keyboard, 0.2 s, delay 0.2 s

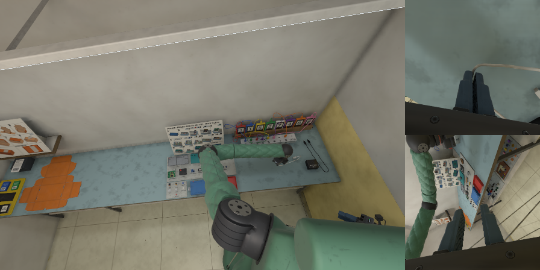R 586 1130 146, -72 43 55, 27 90 -35, 24. L 396 1352 532, 0 100 0, 82 0 57, 3. Base. Camera 1422, -10 85 51, 99 11 0

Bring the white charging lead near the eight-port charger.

L> a11 f14 s7
